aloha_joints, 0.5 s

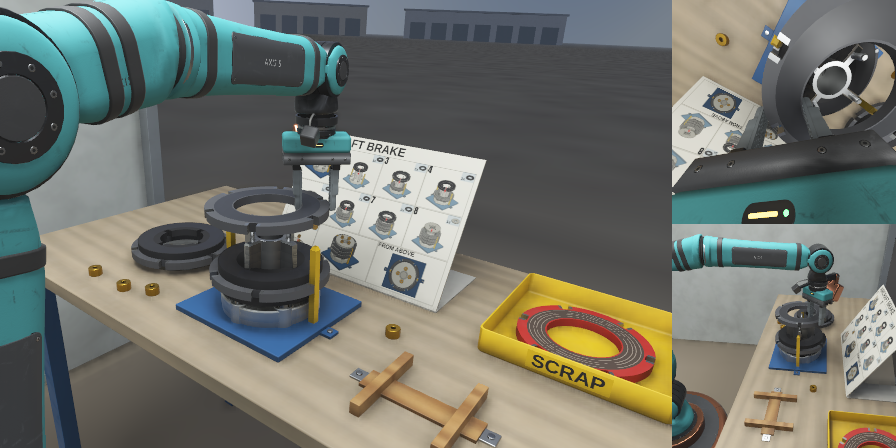R joints 12 3 92 -1 84 -32, 680 -132 201, 0 -1 -100, -35 94 -1, 48. Camera -147 -336 482, 92 18 -35, 21 -98 4
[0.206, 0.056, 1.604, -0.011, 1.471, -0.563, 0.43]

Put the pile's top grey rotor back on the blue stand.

[0.226, 0.057, 1.612, 0.008, 1.479, -0.584, 0.34]
